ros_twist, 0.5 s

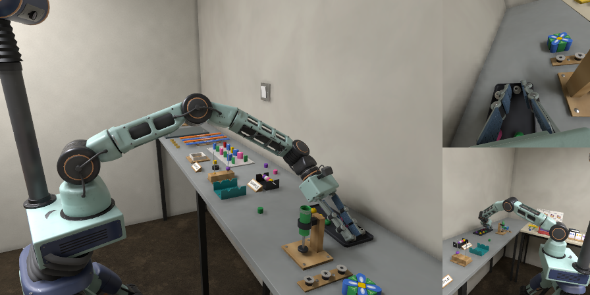R 616 -489 30, -2 -77 -64, -100 4 0, 27. Base. Camera -106 -868 516, 56 77 -30, 80 -59 -3

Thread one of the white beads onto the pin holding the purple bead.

twist: {linear: {x: 0.000, y: 0.000, z: -0.001}, angular: {x: 0.00, y: 0.00, z: 0.00}}
gripper: {position: 0.015}
cmd_vel: {linear: {x: 0.000, y: 0.000}, angular: {z: 0.000}}
